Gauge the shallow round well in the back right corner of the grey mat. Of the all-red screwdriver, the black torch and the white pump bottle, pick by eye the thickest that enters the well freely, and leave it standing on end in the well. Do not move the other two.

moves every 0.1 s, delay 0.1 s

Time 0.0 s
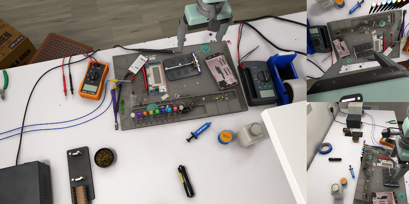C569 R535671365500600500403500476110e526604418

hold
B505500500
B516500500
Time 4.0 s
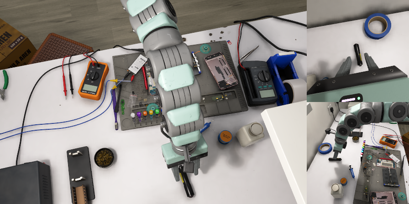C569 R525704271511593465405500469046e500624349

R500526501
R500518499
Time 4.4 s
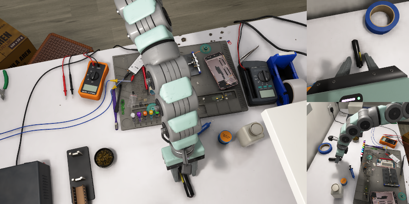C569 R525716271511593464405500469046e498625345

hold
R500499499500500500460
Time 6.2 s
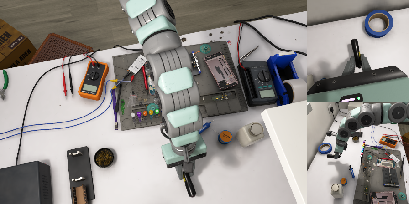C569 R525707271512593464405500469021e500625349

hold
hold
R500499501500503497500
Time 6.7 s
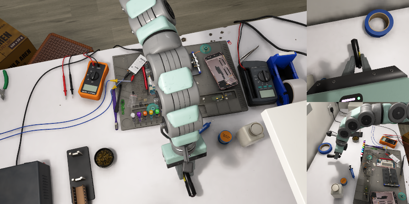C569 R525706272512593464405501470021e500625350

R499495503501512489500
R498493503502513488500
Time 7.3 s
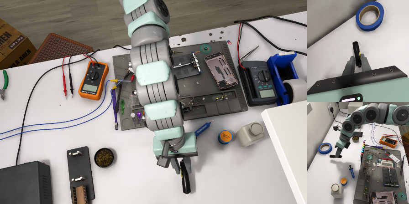C569 R523703274527589464404528497011e496629356

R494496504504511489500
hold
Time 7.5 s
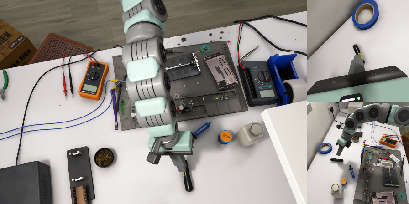C569 R522702276532587463407537508000e494631358

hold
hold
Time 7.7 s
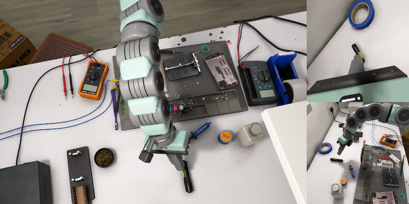C569 R521701276534586463410541513000e493631358

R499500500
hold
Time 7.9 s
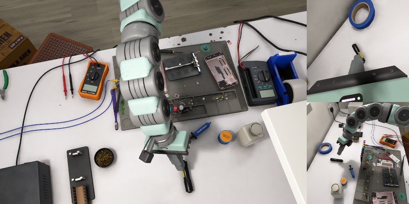C569 R521701276535586463410541513000e493631358

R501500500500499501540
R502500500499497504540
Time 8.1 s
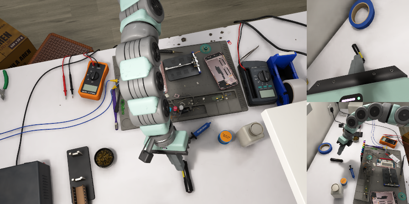C569 R521701276535586463410541512000e493631358

R503499500499495507540
R504499500498493511540
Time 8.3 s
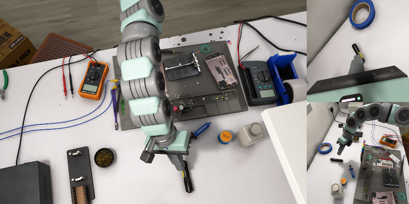C569 R521701276533587464409539510000e494631358

R505499499498491514538
R507499501498489515500
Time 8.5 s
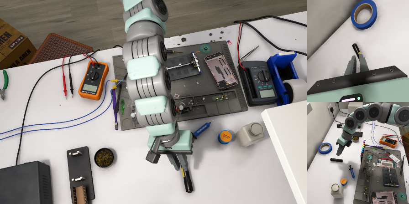C569 R522701276528589464405532505017e496630358

R506499500498489515500
R506500501498490514500
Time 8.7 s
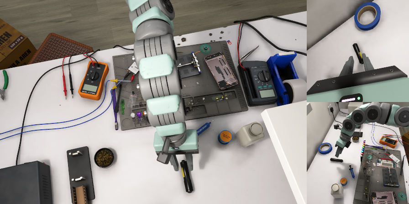C569 R523700276521591464402522497035e500629357

R505498500498491513500
R504498499498493510500
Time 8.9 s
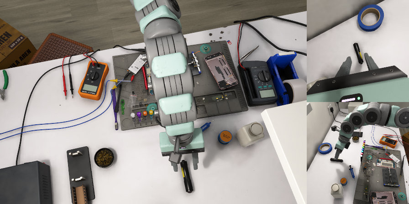C569 R525701276515592464401511489046e504628357

R502499499499496507500
R500500500499498504500
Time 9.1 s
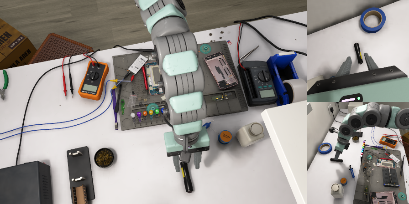C569 R526700276509593464401503483046e507627357

hold
hold
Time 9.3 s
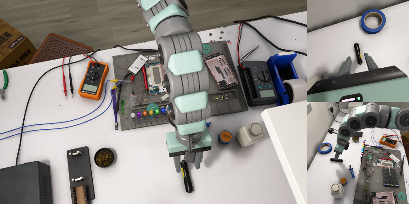C569 R526700276507593463402500482046e508627357

hold
R500511499
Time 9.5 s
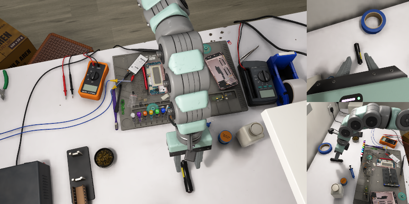C569 R526700276507593463402500481046e508627357

R500523498501501500500
R499530499
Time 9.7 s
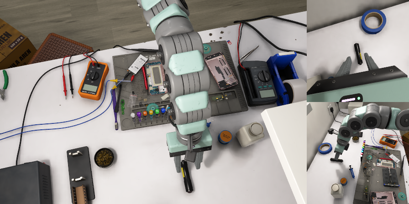C569 R526702276507593463402500482046e508628357

R500531500
R500526501
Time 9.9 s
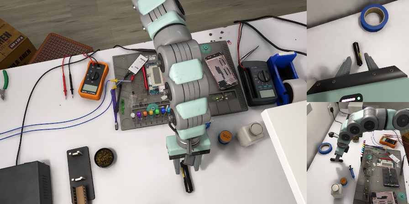C569 R526708275506593464402499482046e506629354

R499517499
R500509500
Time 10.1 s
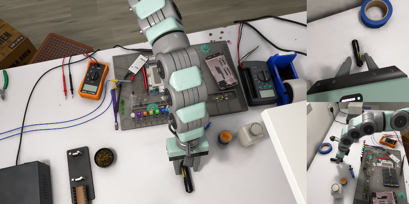C569 R526714275506593464402499482046e504630352

hold
hold
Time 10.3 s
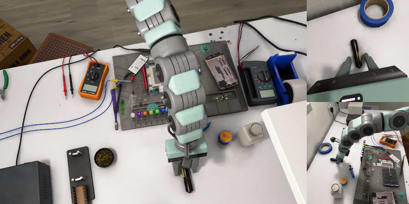C569 R526717275506593464402500482046e503630352

R500500499500500500460
R500500500500500500460
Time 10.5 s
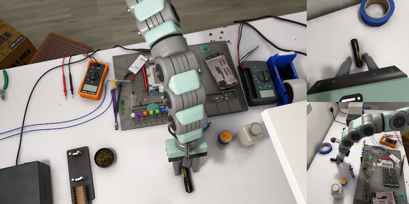C569 R526717276506593464402500482046e503631352

R500499500500500500460
hold
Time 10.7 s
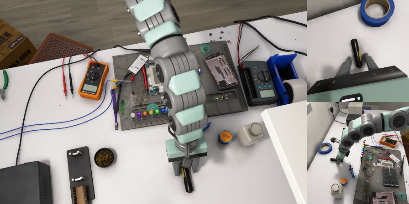C569 R526717275506593464402500482046e503630352

R500500499500500500460
R500500500500500500467
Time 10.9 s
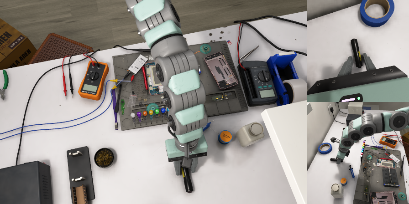C569 R526717275506593464402500482033e503630352

R500500500
hold
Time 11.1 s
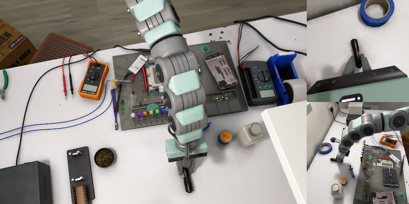C569 R526717275506593464402500482022e503630352

R500498500
R500489500
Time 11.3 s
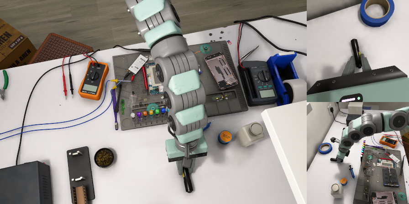C569 R526717275506593464402500482021e503630352

R501480500
R501478500500500500500
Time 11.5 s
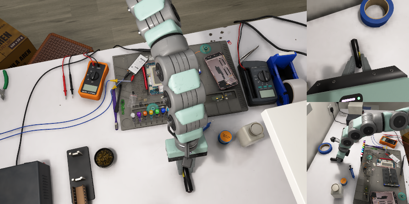C569 R526715275506593464402500482021e504630353

R499479499
R498488499
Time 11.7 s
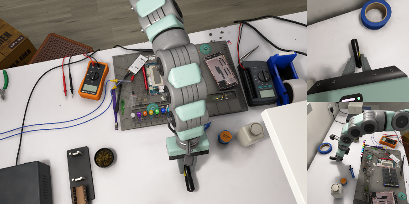C569 R526710276507593463402500482021e505630355

hold
hold
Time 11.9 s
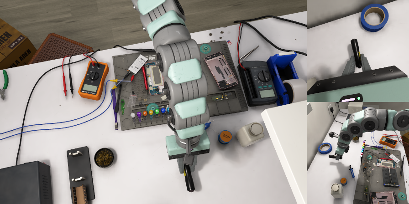C569 R526707275507593463402500482021e506629355

hold
R500497500500503497500
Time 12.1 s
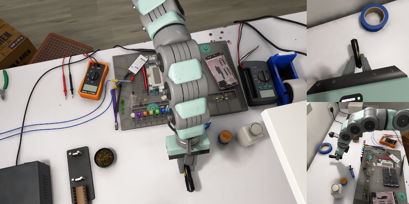C569 R526707275506593464402500482021e506629355

R498496500500506494500
R496495501500509491500
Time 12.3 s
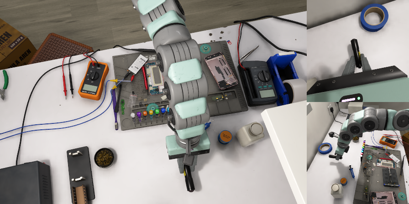C569 R526706275507593464401501484021e506629355

R495494502501510488500
R494493502501512487500
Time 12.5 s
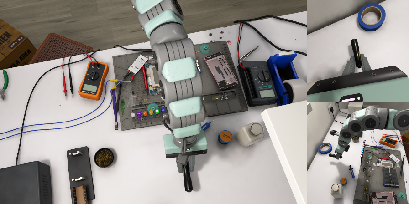C569 R525705276511592463401508490021e504630356

R491492500501513487500
R491494503502512486500
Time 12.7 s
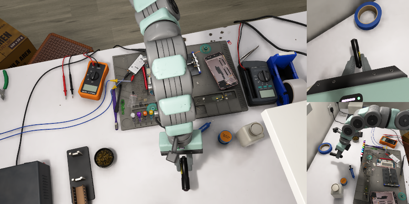C569 R523703276517591463402518499021e502630358

R489493503503512486500
R488492503504512486500
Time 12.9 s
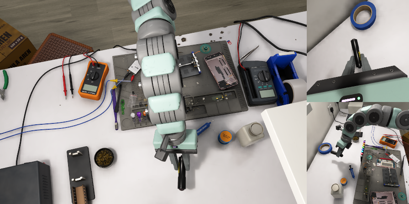C569 R522702277523590462404528508021e500632360

R489492503504512486500
R487493504504512486500
